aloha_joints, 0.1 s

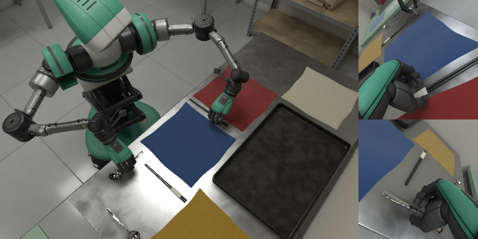R joints 96 55 -67 113 61 -76 43, 598 -155 24, 1 0 -100, 97 23 0, 22, tips 15 28 124, 21 66 125, 4 66 125, -12 67 122, -28 69 109. L joints -54 122 71 75 134 -71 -68, 617 286 18, -1 -1 -100, -23 97 -1, 27, tips 15 -26 124, 21 -67 125, 4 -68 125, -12 -68 122, -28 -71 109. Torso joints 91. Base. Camera 1131 -259 1042, -47 32 -82, 56 83 0
[-0.936, 2.137, 1.241, 1.303, 2.341, -1.239, -1.186, 0.28, 0.015, -0.026, 0.124, 0.021, -0.067, 0.125, 0.004, -0.068, 0.125, -0.012, -0.068, 0.122, -0.028, -0.071, 0.109, 1.670, 0.953, -1.173, 1.974, 1.063, -1.320, 0.751, 0.23, 0.015, 0.028, 0.124, 0.021, 0.066, 0.125, 0.004, 0.066, 0.125, -0.012, 0.067, 0.122, -0.028, 0.069, 0.109, 0.091, 0.000, 0.000, 0.000]

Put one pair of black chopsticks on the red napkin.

[-0.939, 2.136, 1.241, 1.301, 2.342, -1.238, -1.190, 0.28, 0.015, -0.026, 0.124, 0.021, -0.067, 0.125, 0.003, -0.068, 0.126, -0.012, -0.068, 0.122, -0.027, -0.071, 0.109, 1.670, 0.953, -1.173, 1.974, 1.062, -1.319, 0.751, 0.23, 0.015, 0.028, 0.124, 0.021, 0.066, 0.125, 0.004, 0.065, 0.125, -0.012, 0.067, 0.122, -0.028, 0.069, 0.109, 0.091, 0.000, 0.000, 0.000]
